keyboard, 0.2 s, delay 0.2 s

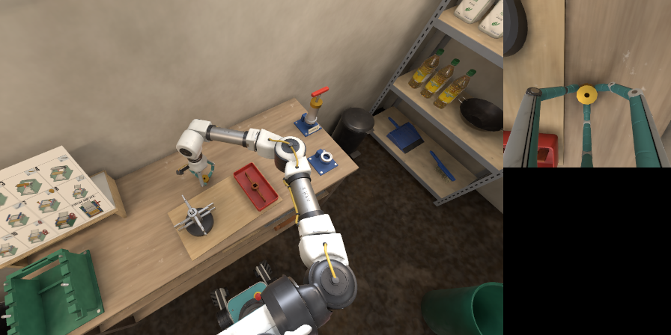R -222 983 463, 0 100 0, -17 0 99, 36, tips 0 -25 199, 21 12 199, -21 12 199. Camera 1000, 0 88 47, 100 0 0

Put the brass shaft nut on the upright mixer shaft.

> r21 s2 q3 x15
